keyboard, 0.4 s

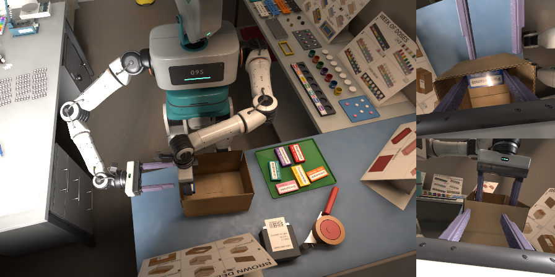R -156 924 428, 100 0 9, 9 1 -100, 76. L -90 938 407, 0 100 0, -10 0 99, 87. Base. Camera 1086, -1 84 54, 100 1 0

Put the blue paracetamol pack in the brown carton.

L> d1 f91 x2
